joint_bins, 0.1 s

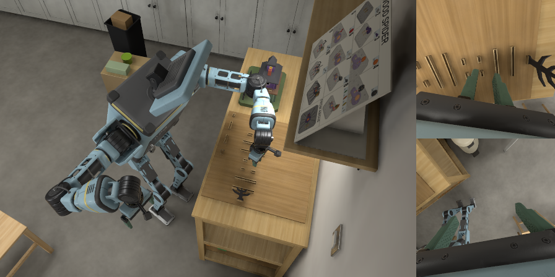R joints 168 77 -113 111 -67 114 -144, 358 -430 385, 1 1 -100, 0 -100 -1, 110. L joints 111 29 -87 88 89 -92 56, 543 143 167, -1 -1 -100, -3 -100 1, 28. Torso joints 441. Base. Camera 872 -675 1634, -34 44 -83, 80 60 -1

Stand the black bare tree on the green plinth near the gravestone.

128 128 128 128 128 128 128 255 129 115 130 118 129 125 145 66 128 128 128 128
